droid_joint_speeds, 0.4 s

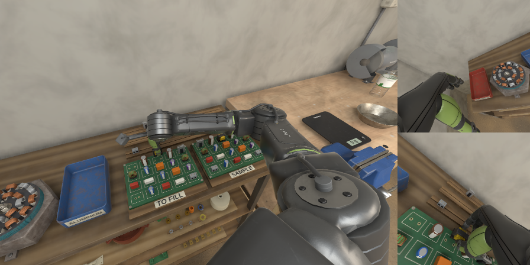R joints 60 49 -70 111 35 -85 77, 514 -226 47, 1 0 -100, 95 -32 0, 11, tips 15 28 125, 15 63 125, 7 45 64, -10 42 56, -21 41 51. L joints -10 119 26 104 105 -63 28, 461 372 330, 0 0 -100, -100 0 0, 96, tips 15 12 123, 21 -106 124, 4 -106 125, -13 -107 122, -28 -104 102. Torso joints 434. Base. Head -42 43. Camera 84 -54 546, 54 -48 -69, -66 -75 0

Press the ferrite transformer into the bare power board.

[-0.03, -0.01, -0.01, 0.10, -0.04, -0.07, 0.08, 1.00, 0.000, 0.000, 0.000, 0.000, 0.000, 0.000, 0.000, 0.000, 0.000, 0.000, 0.000, 0.000, 0.000, 0.000, 0.000, 0.00, 0.00, 0.00, 0.00, 0.00, 0.00, 0.00, 0.00, 0.000, 0.000, 0.000, 0.000, 0.000, 0.000, 0.000, 0.000, 0.000, 0.000, 0.000, 0.000, 0.000, 0.000, 0.000, 0.000, 0.000, 0.000, 0.000, 0.00, 0.00]
